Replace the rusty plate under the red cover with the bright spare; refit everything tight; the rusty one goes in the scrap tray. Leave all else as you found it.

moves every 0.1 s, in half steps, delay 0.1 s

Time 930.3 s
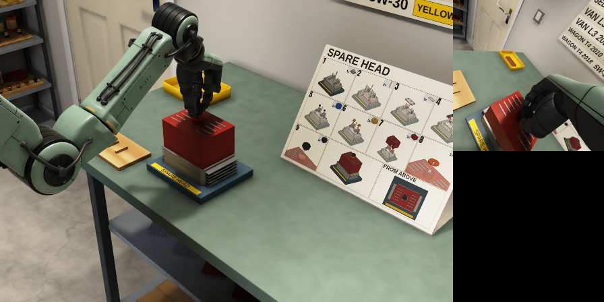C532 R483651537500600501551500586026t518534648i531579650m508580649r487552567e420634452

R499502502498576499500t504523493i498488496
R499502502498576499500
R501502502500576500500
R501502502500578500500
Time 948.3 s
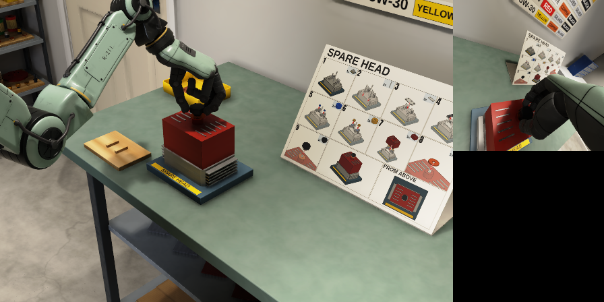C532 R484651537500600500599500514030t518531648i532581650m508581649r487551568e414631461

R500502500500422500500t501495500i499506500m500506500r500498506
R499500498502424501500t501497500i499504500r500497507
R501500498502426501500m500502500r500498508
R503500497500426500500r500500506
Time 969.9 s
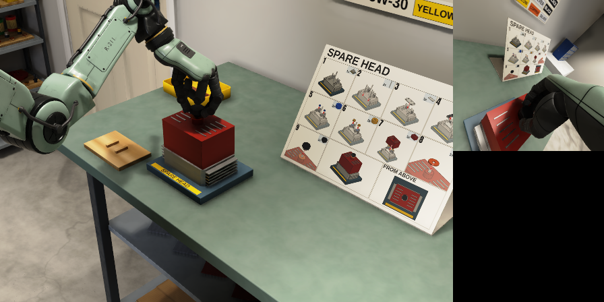C532 R483652538500600500597500476028t519533649i531580650m508580650r486552567e415626468

R499500498500420500500t501499499i500501499m500501499
R500500500500420500500t500499500i500501500
R500500500502422499500t500494500i500505500m500505500r500499501
R500500500502424501500m500506500r500498506
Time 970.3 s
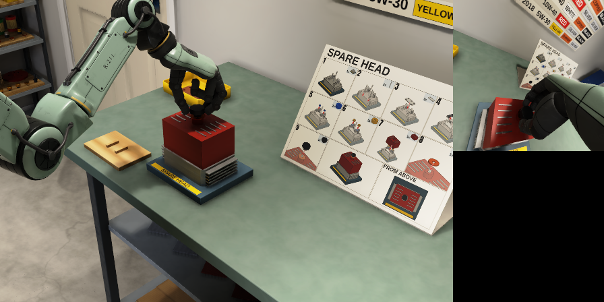C532 R483652538500600499593500536032t519531648i531582650m508582649r486552567e415633457

R501500498501426502500t500496500r500497508
R501500498500426500500i500501500m500501500r500497508
R501502498502426501500r500499506
R502500499502424501500r500500505
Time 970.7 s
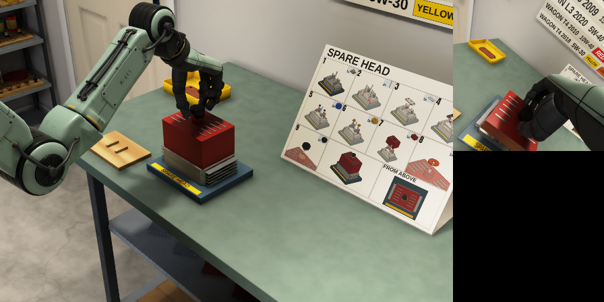C532 R483652538501600499559500581041t519526648i531586650m508587649r486548576e420633452

R502498499501424502500m500499500r500500503
R501500498501424502500
R504500499501422502500t501502500i500497500m500498500
R502500499499420502500t501505500i500494500m500495500
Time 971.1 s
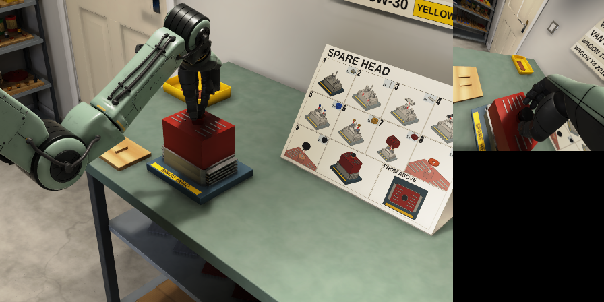C532 R483652538501600500503500600040t519526648i531586650m508586650r486548579e431628454

R502500499499420502500
R502500499499422502500i499494500m500496500
R502500499501428502500t500498500i499495500m500496500
R499498498501456502500m500496500
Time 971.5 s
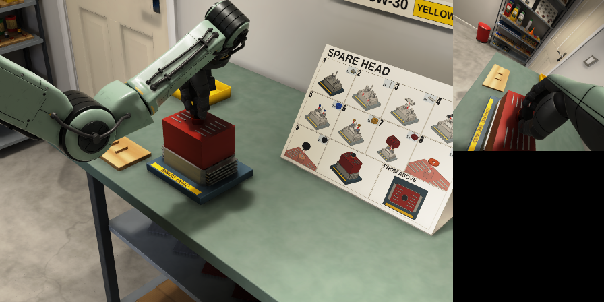C532 R484652538501600500446500584031t520530649i531580650m508581650r486548579e442615462

R499498498499490502500t500505499i500497499m500499499
R499500498498528501500t501515497i499493498m500496498r500500497
R499500498498560501500t501523495i499490497m500493497r500500496
R498500499500576500500t502522494i498488496m500492497
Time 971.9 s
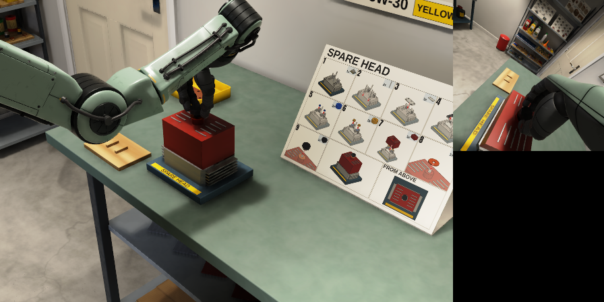C532 R484652538500600500448500586028t519531648i531578650m508578649r486548578e440619459

R498500499500580500500t503522494i498487496m499491497r500500497
R498500501500582500500r500500497
R498500501500582500500t505522494r500500497
R498498501502558499500r500501497
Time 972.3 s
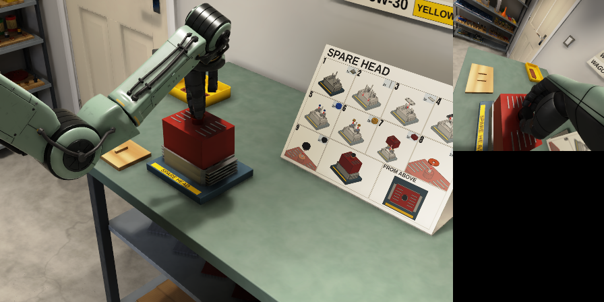C532 R484652537499600500507500600026t518533648i531578650m507578649r486548574e428630453

R498498501501524498500r500501497
R498500501499506498500
Rm500491496r500501497
Rt504514496i499491497m500494498r500501497
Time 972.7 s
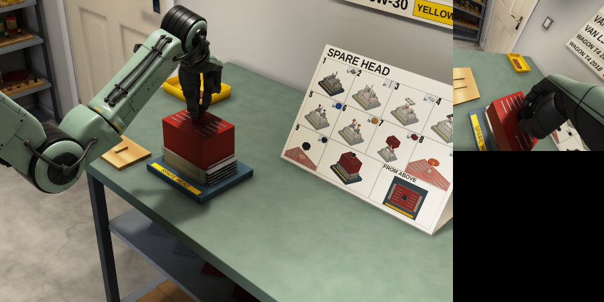C532 R484652537500600500526500597026t519533648i531578650m507578649r486549570e425631452

R498500501500520500500
R498500501500552500500t504517496i498490497m500493498r500502499
R496498501500570500500t504521494i498488497m500492497
R496500501500576500500t504522493i498487496m500491496
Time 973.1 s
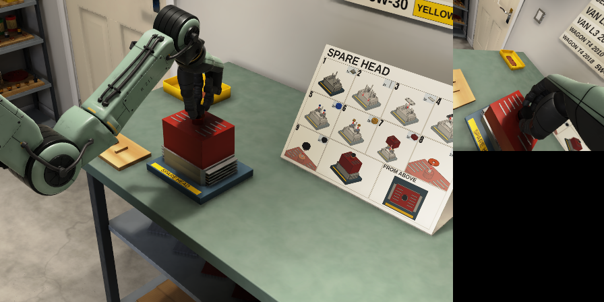C532 R484652537500600500549500587027t519532648i531578650m508578649r486551568e420634452

R496500501500566500500
R496498501499538498500t505522494
hold
R498498501
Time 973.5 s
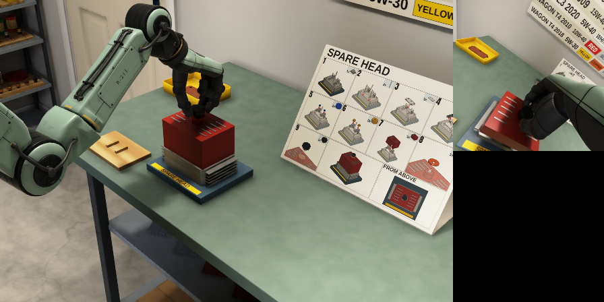C532 R484652537500600500579500562026t519533648i531578650m508578649r486552568e416634454

hold
R498498501500510500500
R498500501500538500500
R497500503500564500500
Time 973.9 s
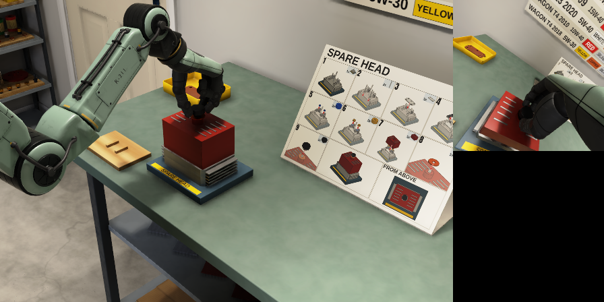C532 R484652537500600500583500556026t519533648i531578650m508578649r486552568e415634455

R497500503498576501500
R497500503498580501500
R499500502500582500500
R499500502500578500500
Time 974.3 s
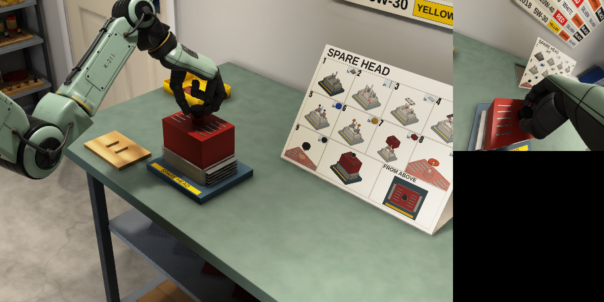C532 R484653538500600501600500502026t519533648i531578650m508578649r486552568e414628466

R499498502498552499500
hold
hold
R498498501500500500500t505517495i498489497m500492497
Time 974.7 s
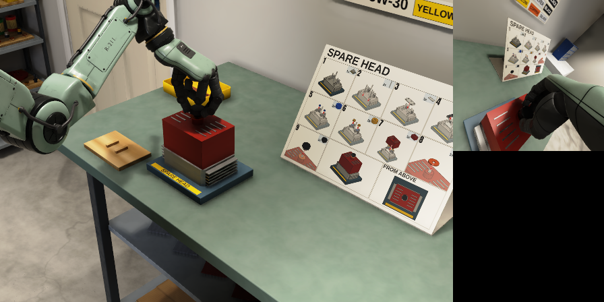C532 R484653538500600500596500471026t519533648i531578650m508579649r486552568e415624471

Rt502507499i499496499m500497499
R499500502500502500500t500499500i500501500m500501500
R498500501500496500500
R498500501500466500500t500499500
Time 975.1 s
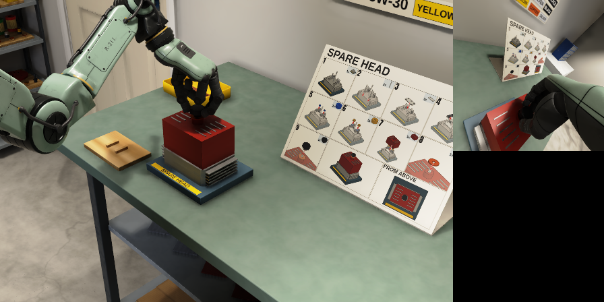C532 R484652538500600500596500471029t518532648i531580650m508580649r486552568e415625470

R500500500500436500500t500499500i500500499m500500499
R499500498500422500500t500497500i500502500m500502500
R499500498500420500500t500496500i500506500m500505500r500499503
R500500500500422500500m500506501r500498506
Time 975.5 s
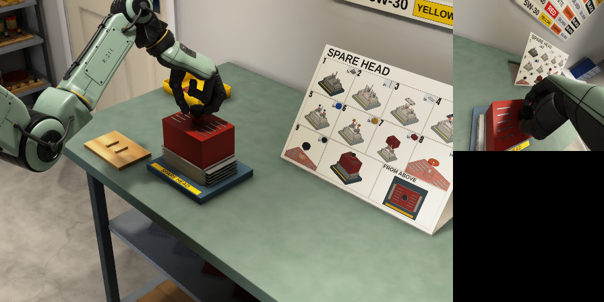C532 R483652538500600499598500519033t518530648i531582650m508582649r486552568e414632460

R500500500502424501500t501498500r500499506
R501500498502426501500t501499500i500501500m500501501r500499506
R503500497502426501500r500499506
R501500498501424502500r500498505
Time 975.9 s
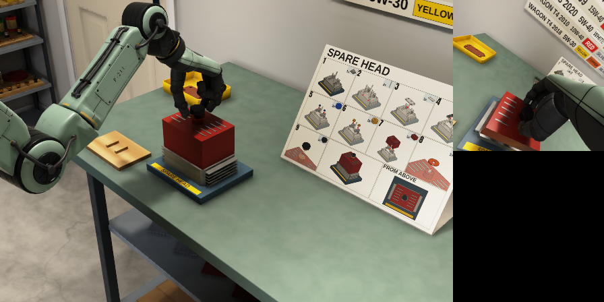C532 R483652538500600500571500571040t519527648i531586650m508587650r486550575e418634453

R501500498501426502500
R502500499501426502500
R502502499501424502500r500500501
R502500499501422502500t500501501i500498500m500498500
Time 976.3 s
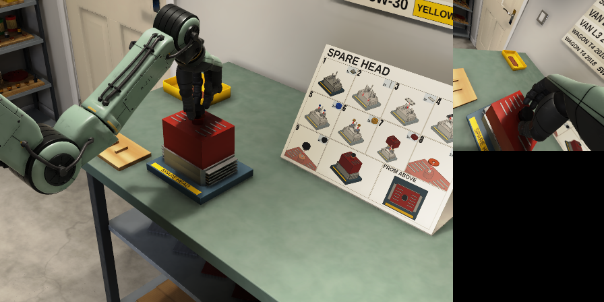C532 R483652538501600499520500598040t519527648i531586650m508586650r486548579e427630453

R502500499501418502500t500504501i500495500m500495500
R504500499501418502500t500504500
R502500499499422502500t500506500i500495500m500495500
R502498499499428502500t500501500i500495500m500495500
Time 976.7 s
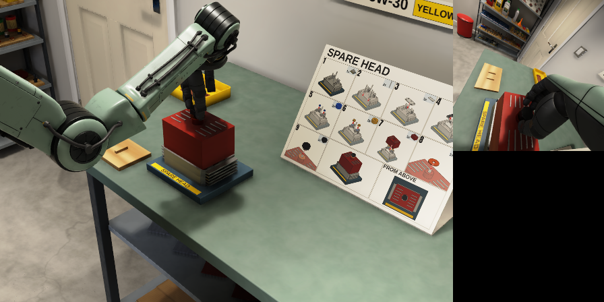C532 R484653538501600500459500591033t520530649i531582650m508582650r486549580e440618459

R500498500501452502500t500502500i499499500m500499500
R499498498501486502500t500510497i499497498m500497498r500500498
R498498499498526501500t501520494i498493497m500493496r500500496
R498500499498558501500t502526492i499489497m500490496
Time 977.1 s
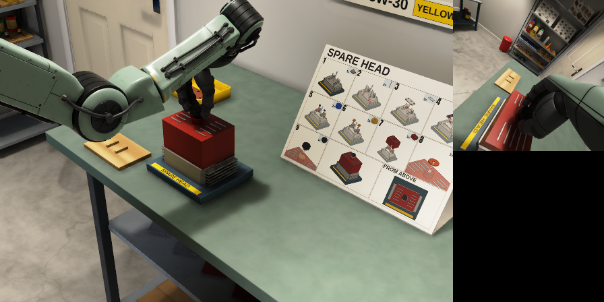C532 R484652538500600500438500579029t519532649i531580649m508579649r486549579e442615461

R498498501500574500500t503524493r500500496
R498498501500580500500t505524493i499489497m500489496r500500497
R498498501500582500500r500500497
R498498501500582500500t508524493i498490497r500501497
